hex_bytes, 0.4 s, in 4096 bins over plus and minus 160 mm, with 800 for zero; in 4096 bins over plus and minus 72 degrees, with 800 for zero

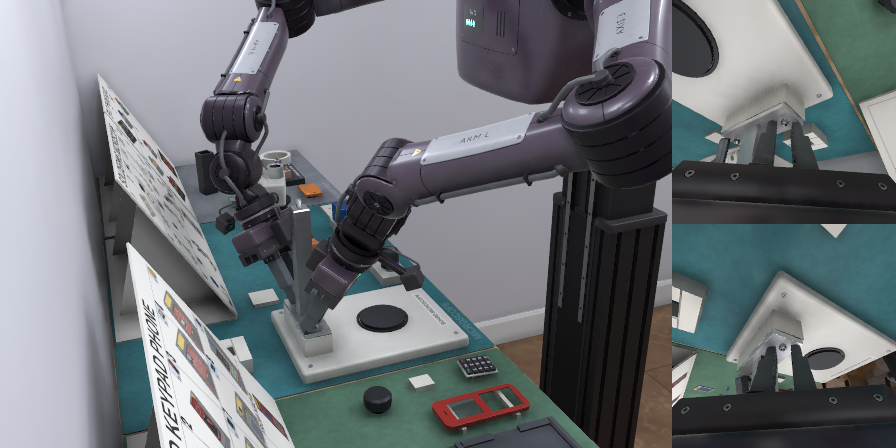R -79 523 972, 42 87 -28, 56 0 83, 16. L -56 522 892, -46 87 20, -39 1 -92, 16. Base. Camera 595, -2 39 92, 100 4 0

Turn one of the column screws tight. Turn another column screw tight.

8037FB7FC62680D4D5FFF80F8138076297EC4D2FFF800800800
